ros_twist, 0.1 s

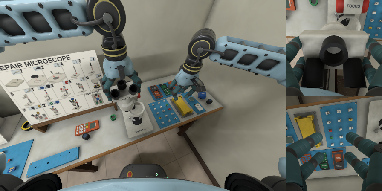R 423 -171 1030, 0 0 -100, -23 97 0, 34, tips 19 -25 131, 19 25 131, -19 25 131, -19 -25 131. L 376 73 1108, 0 1 -100, 37 -93 -1, 88, tips 18 52 131, 19 -53 132, -19 -53 131, -19 52 132. Base. Head 0 50. Camera 132 -1 1368, 64 0 -77, 0 -100 0

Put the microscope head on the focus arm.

right_twist: {linear: {x: 0.000, y: 0.000, z: 0.000}, angular: {x: 0.00, y: 0.00, z: 0.00}}
right_gripper: {position: 0.034}
right_thumb: {thumb_x: 0.000, thumb_y: 0.000, thumb_z: 0.000}
right_index: {index_x: 0.000, index_y: 0.000, index_z: 0.000}
right_middle: {middle_x: 0.000, middle_y: 0.000, middle_z: 0.000}
right_ring: {ring_x: 0.000, ring_y: 0.000, ring_z: 0.000}
left_twist: {linear: {x: 0.037, y: -0.085, z: -0.106}, angular: {x: 0.00, y: 0.00, z: 0.00}}
left_gripper: {position: 0.074}
left_thumb: {thumb_x: 0.000, thumb_y: 0.000, thumb_z: 0.000}
left_index: {index_x: 0.000, index_y: 0.000, index_z: 0.000}
left_middle: {middle_x: 0.000, middle_y: 0.000, middle_z: 0.000}
left_ring: {ring_x: 0.000, ring_y: 0.000, ring_z: 0.000}
cmd_vel: {linear: {x: 0.000, y: 0.000}, angular: {z: 0.00}}
head: {pan: 0.00, tilt: 0.00}
